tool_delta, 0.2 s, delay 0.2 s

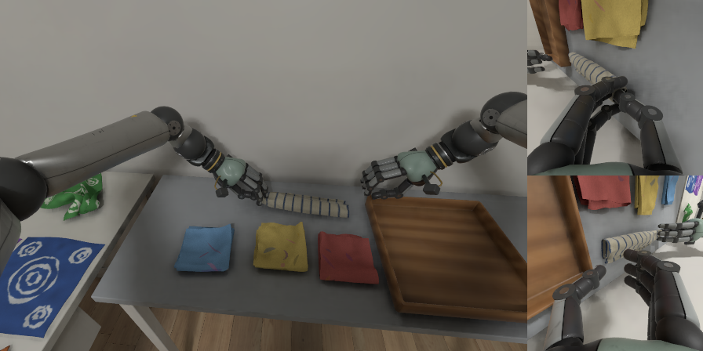R 280 460 474, -70 71 6, -71 -70 7, 26, tips 0 -23 145, 23 21 146, 0 21 146, -23 21 147. L -9 505 500, 73 68 -7, -68 73 7, 0, tips 0 5 145, 23 8 143, 0 -10 149, -23 7 143. Base. Camera 550, 0 66 76, 100 0 0

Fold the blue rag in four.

R500500500500500500501t500500500i500500500m500499500r500499500 L500513486500500500500t500485492i500500500m500516494r500500500 B500500500
